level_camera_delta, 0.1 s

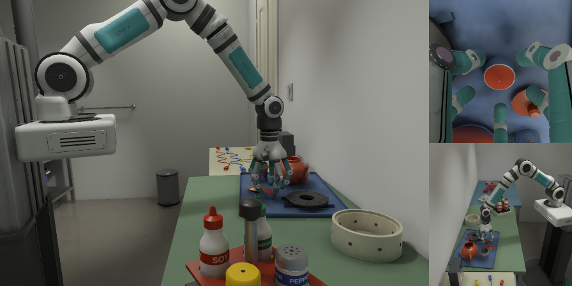R 167 301 899, 0 100 0, -31 0 95, 66, tips 0 -40 147, 39 -13 147, 24 33 147, -24 33 147, -39 -13 147. Base. Camera 348, -1 17 99, 100 4 0

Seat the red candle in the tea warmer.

R501513500500500500480t500511500i489503500m493490500r507490500l512504500 B500500500
